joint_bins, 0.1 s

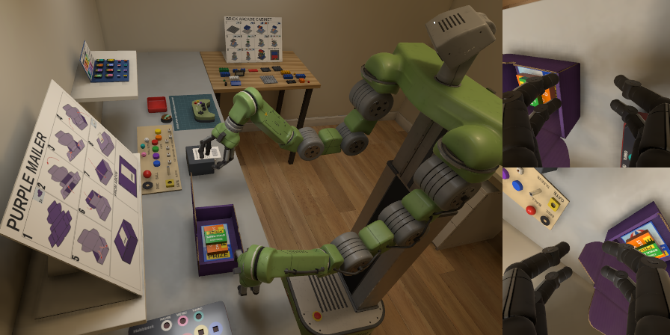R joints 0 6 67 60 127 138 -9, 627 -196 1027, 44 -1 -90, -65 69 -32, 39, tips 19 -28 146, 18 28 147, -18 28 147, -18 -27 147. L joints 8 18 30 67 138 158 24, 570 163 872, -1 -41 -91, 2 91 -41, 68, tips 18 42 146, 18 -42 146, -18 -42 147, -18 42 146. Torso joints 663. Base. Camera 752 622 1767, -23 -70 -68, -97 22 11

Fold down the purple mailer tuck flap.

127 131 127 125 130 124 118 79 128 128 128 128 128 128 128 128 128 128 128 128 128 128 126 129 131 125 131 182 128 133 128 128 124 128 128 124 128 128 132 128 128 128 128 128
